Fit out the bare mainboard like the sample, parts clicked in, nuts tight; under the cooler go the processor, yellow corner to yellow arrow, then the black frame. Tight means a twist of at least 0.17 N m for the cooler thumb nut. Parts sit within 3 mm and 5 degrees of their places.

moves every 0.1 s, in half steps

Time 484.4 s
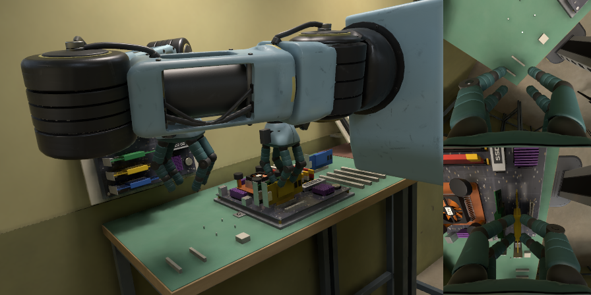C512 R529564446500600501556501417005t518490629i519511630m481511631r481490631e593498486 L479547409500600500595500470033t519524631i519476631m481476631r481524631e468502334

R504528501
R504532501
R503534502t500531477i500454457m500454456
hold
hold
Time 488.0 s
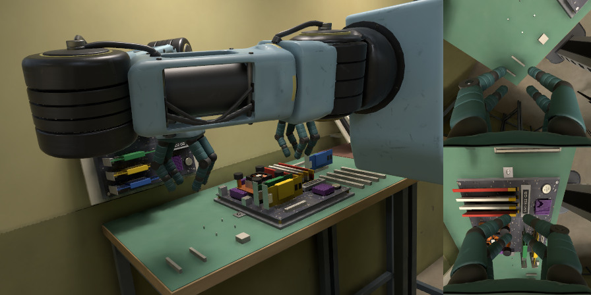C512 R544555474499600500556500417017t518483631i519517631m481517631r481483631e616495495 L479547409500600500595500470033t519524631i519476631m481476631r481524631e468502334

R575504627
R575510627
R572518628
R573524626
R571528622
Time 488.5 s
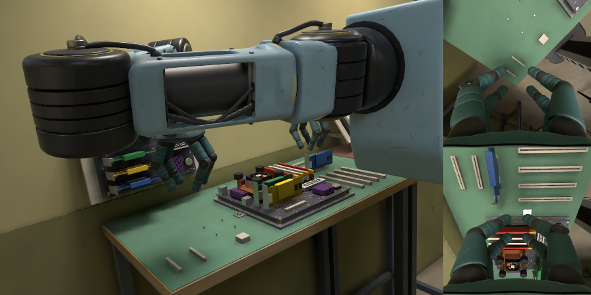C512 R559558499500600500556500417017t518483631i519517631m481517631r481483631e634497496 L479547409500600500595500470033t519524631i519476631m481476631r481524631e468502334

R567532614
R559532601
R546528581
R535522558
R522516535
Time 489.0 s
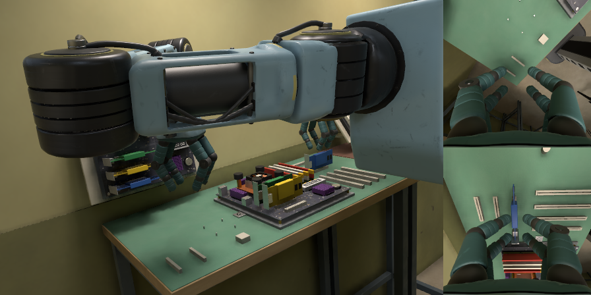C512 R569564517500600500556500417017t518483631i519517631m481517631r481483631e642501495 L479547409500600500595500470033t519524631i519476631m481476631r481524631e468502334

R512510518
R505504506500498500500
Re494494501
hold
hold
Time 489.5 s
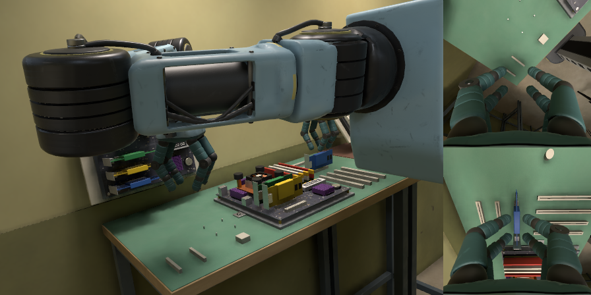C512 R570565518500600500557500418017t518483631i519517631m481517631r481483631e642501495 L479547409500600500595500470033t519524631i519476631m481476631r481524631e468501334

hold
R501500498
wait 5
R499498497
hold
hold
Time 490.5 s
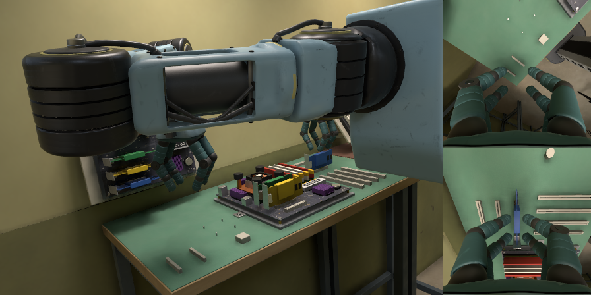C512 R569565518500600500557500418017t518483631i519517631m481517631r481483631e642500495 L479547409500600500595500470033t519524631i519476631m481476631r481524631e468501334

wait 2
R503502499t500497500i500504500m500503500r500497500
R501506498
R501514498
R501520498
R501524498
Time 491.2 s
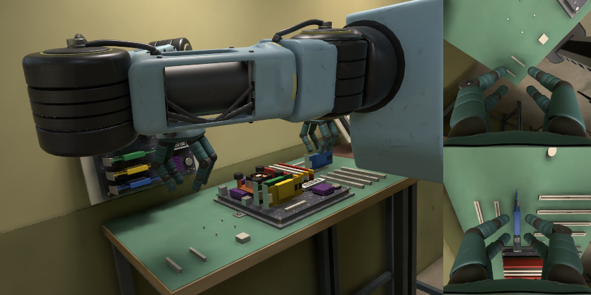C512 R569567518500600500557500418024t518480631i519520631m481520631r481480631e642501495 L479547409500600500595500470033t519524631i519476631m481476631r481524631e468501334

R501524498
R501518498502502501500
R501512498
hold
R501502498500500500500
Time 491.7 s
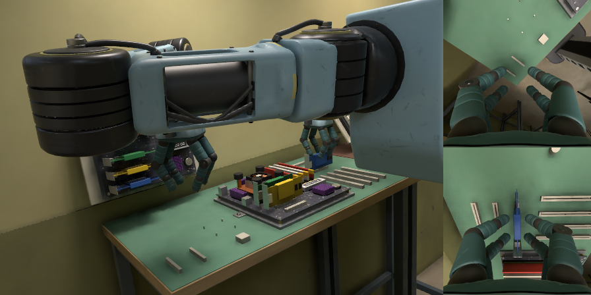C512 R569570518500600500556501417024t518480631i519520631m481520631r481480631e642502495 L479547409500600500595500470033t519524631i519476631m481476631r481524631e468501334

hold
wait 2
Rt500504500i500496500m500495500r500505500
hold
Ri500496500m500495500r500505500
Rt500504500i500496500m500495500r500505500
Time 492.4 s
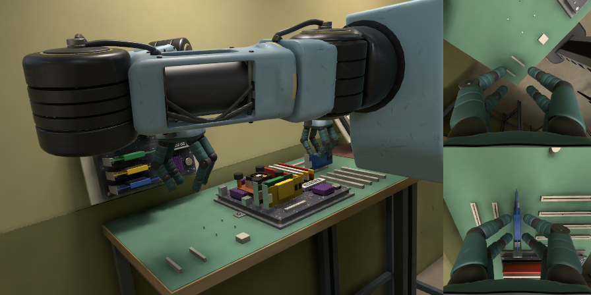C512 R569570518500600500556500417017t518484631i519517631m481516631r481484631e641502495 L479547409500600500595500470033t519524631i519476631m481476631r481524631e468501334

Ri500496500m500495500r500505500
Rt500504500i500496500m500495500r500505500
Rt500504500i500496500m500499500r500501500
Rt500499500i500496500
Rt500504498i500492497m500490496r500510496
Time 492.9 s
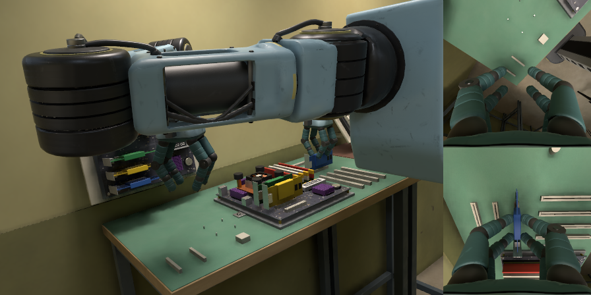C512 R569570518500600500556500417010t518487631i519513631m481513632r481487632e641502495 L479547409500600500595500470033t519524631i519476631m481476631r481524631e468501334

Rt500516492i500476487m500472485r500527485
Rt500526485i500464474m500461472r500540472
Rt500528482i500461470m500459467r500542467
R503496499t500527484i500462471m500459468r500541468
R503490499t500526484
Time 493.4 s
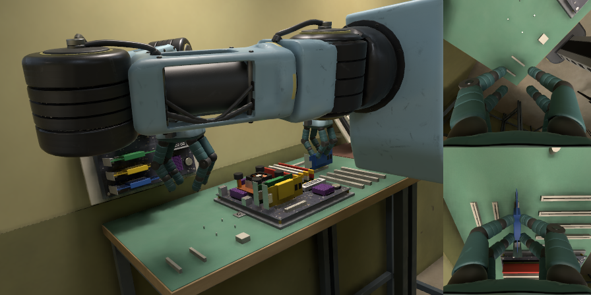C512 R569570518500600500556500417005t518490629i519511630m481511631r481490631e641502495 L479547409500600500595500470033t519524631i519476631m481476631r481524631e468501334

R502480497
R502468494
R495458482
R486452464
R474450439
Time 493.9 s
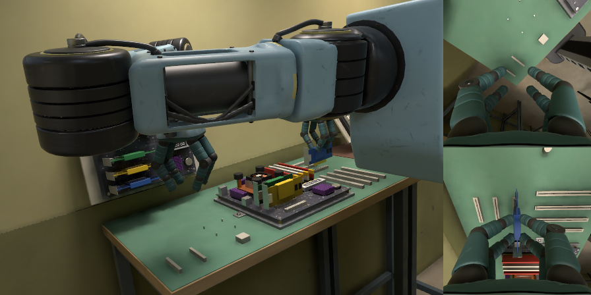C512 R568563515500600500556500417005t518490629i519511630m481511631r481490631e642501495 L479547409500600500595500470033t519524631i519476631m481476631r481524631e468501334

R464450412
R454454391
R448456374e456476504
R442458365e442474503
R441462360e431470501
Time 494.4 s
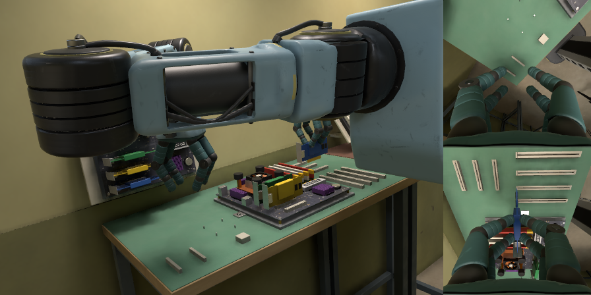C512 R558555493500600501556501417005t518490629i519511630m481511631r481490631e636496496 L479547409500600500595500470033t519524631i519476631m481476631r481524631e468502334

R440466359
R441470357
R441474357
R441478357
R441488360
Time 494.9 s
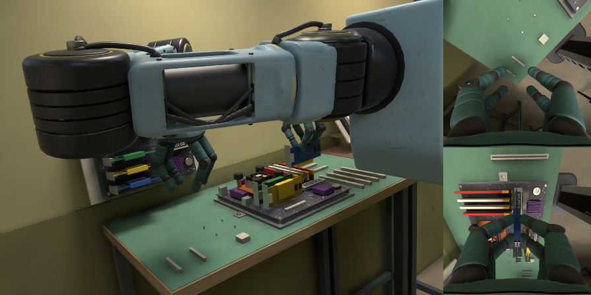C512 R546549466500600501556501417005t518490629i519511630m481511631r481490631e618491494 L479547409500600500595500470033t519524631i519476631m481476631r481524631e468502334

R442502363
R447522373
R454544388
R464556412
R475562434
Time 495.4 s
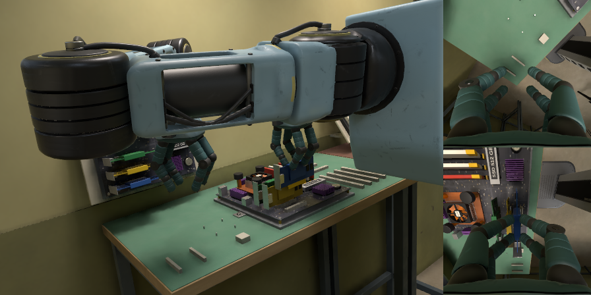C512 R535555443500600501556500417005t518490629i519511630m481511631r481490631e598492488 L479548409500600500595500470033t519524631i519476631m481476631r481524631e468502334

R485554458
R493540475
R498524489
R501512496
hold
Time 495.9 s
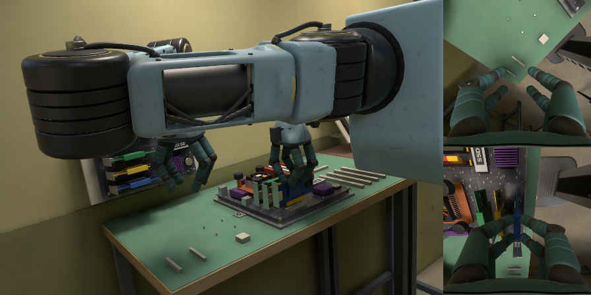C512 R534562439500600500556500417005t518490629i519511630m481511631r481490631e593495486 L479547409500600500595500470033t519524631i519476631m481476631r481524631e468502334

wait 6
Rt500525485i500462470
R504498501
hold
hold
hold
R503500499t500528482i500459464m500456461r500544461
R502502497500502500500t500530480i500456460m500454457r500546457
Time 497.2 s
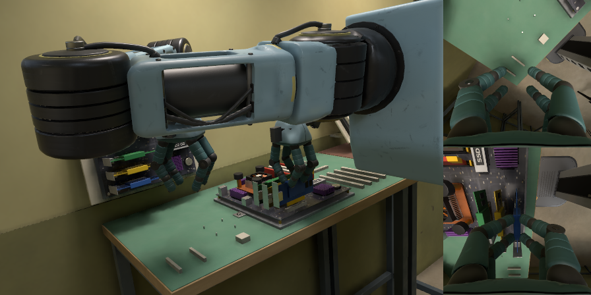C512 R534562439500600500556500417005t518489629i519510630m481511631r481490631e593496486 L479548409500600500595500470033t519524631i519476631m481476631r481524631e468502334

R502506497t500531479i500456459m500454456r500546456
R501508496500504500500
R501514498
R500518500
R502524501
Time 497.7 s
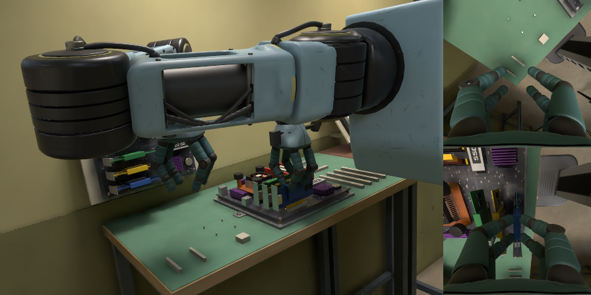C512 R533564439500600500555500416005t518490629i519510630m481510631r481490631e593496486 L479547409500600500595500470033t519524631i519476631m481476631r481524631e468502334

R504528501
R504532501
R503532502t500531478
R502532504
hold
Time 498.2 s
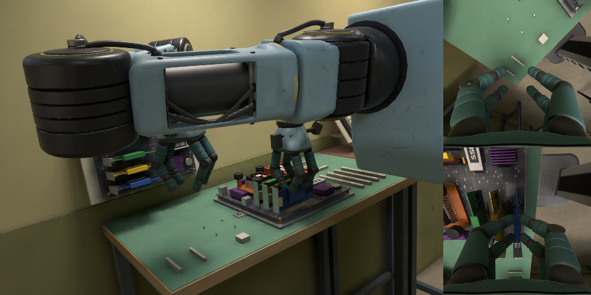C512 R534566439499600500555501417005t518490629i519510630m481511631r481490630e593497486 L479547409500600500595500470033t519524631i519476631m481476631r481524631e468502334

hold
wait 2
R502518501t500530480i500457462m500455459r500544460
R502510501t500528482i500459465m500456462r500543463
R502502501i500460467m500457464r500542465
R502496501t500527483i500460468m500457465r500542466
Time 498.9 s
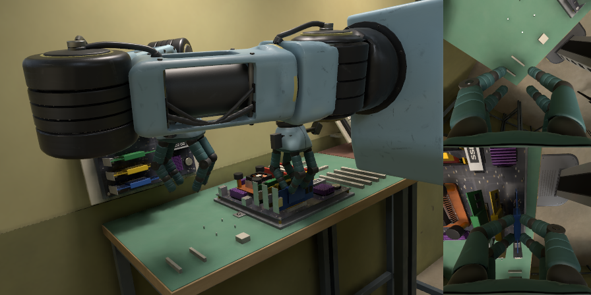C512 R534566439500600500555500417005t518490629i519511630m481511631r481490630e593497486 L479548409500600500595500470033t519524631i519476631m481476631r481524631e468502334

R502494501m500458466r500541467
Rt500526484i500461469
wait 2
Rt500514493i500478488m500476487r500524487
Rt500501500i500501500m500501500r500501500
Rt500498500i500502500m500502500r500498500
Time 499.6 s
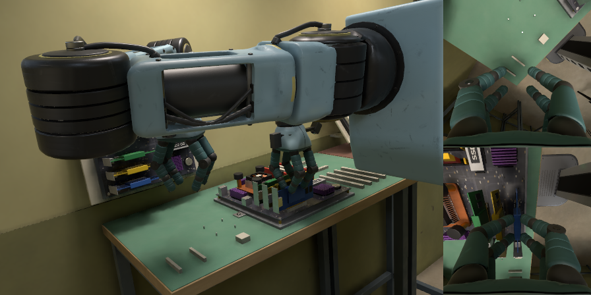C512 R533565439500600500555500416008t518488630i519513631m481513631r481489631e593497486 L479547409500600500595500470033t519524631i519476631m481476631r481524631e468502334

Rt500497500i500502500m500502500r500497500
hold
hold
R503496499t500501499
R503490499t500502500
R508480503
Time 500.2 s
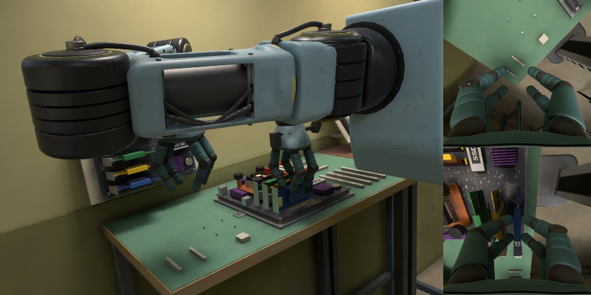C512 R533564439500600500555500416011t518487629i519514630m481514631r481486631e593497486 L479547409500600500595500470033t519524631i519476631m481476631r481524631e468502334

R516470509t500501500
R531460522t500499501i500501500m500502500r500498500
R550454537t500497501i500502500r500497500
R570450553t500496501
R589452569t500497501i500502501m500502500
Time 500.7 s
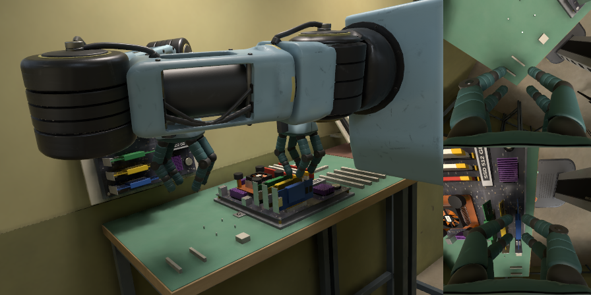C512 R540557444499600500555500416014t518485630i519515630m481516631r481484631e601493490 L479548409500600500595500470033t519524631i519476631m481476631r481524631e468502334

R602456580t500498501e630476537
R611460586e645482530
R616464590i500501500
R617468591
R619472592
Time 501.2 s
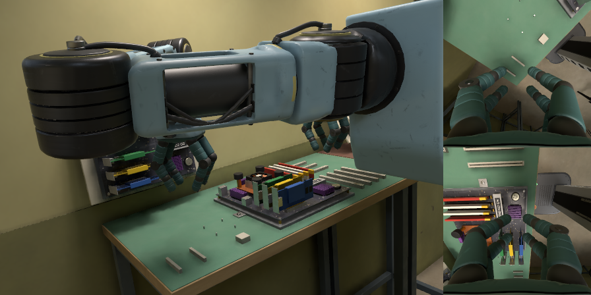C512 R560549461499600500555501416018t518483631i519517631m481517631r481483631e629491495 L479547409500600500595500470033t519524631i519476631m481476631r481524631e468502334

R620478593
R620484593
R620492593
R620498593
R619502592
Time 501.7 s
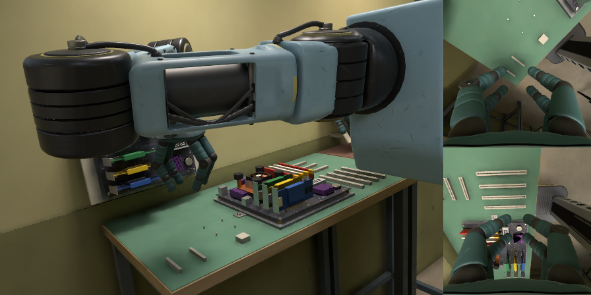C512 R583546479499600500555500416018t518483631i519517631m481517631r481483631e660496488 L479547409500600500595500470033t519524631i519476631m481476631r481524631e468502334

R612506585
R599508575
R578508559
R556504541
R536502525
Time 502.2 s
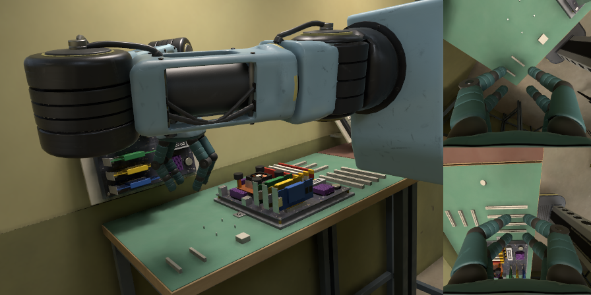C512 R601547493499600500555500416018t518483631i519517631m481517631r481483631e676501477 L479547409500600500595500470033t519524631i519476631m481476631r481524631e468502334

hold
R508500506
hold
hold
R501500498
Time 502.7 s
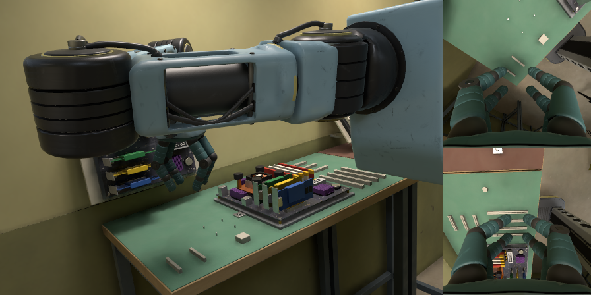C512 R604547495500600500555500416018t518483631i519517631m481517631r481483631e677501476 L479547409500600500595500470033t519524631i519476631m481476631r481524631e468502334

hold
hold
R499500497
hold
R499500497
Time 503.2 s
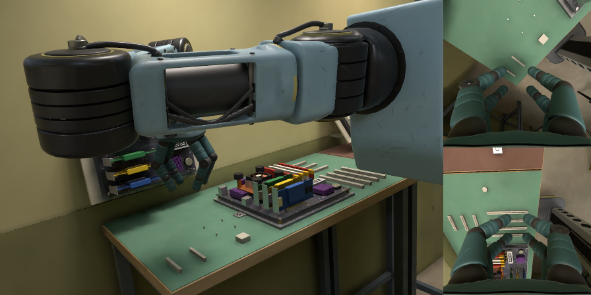C512 R604547495500600500555500416018t518483631i519517631m481517631r481483631e677501476 L479547409500600500595500470033t519524631i519476631m481476631r481524631e468502334

hold
hold
hold
hold
hold
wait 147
done
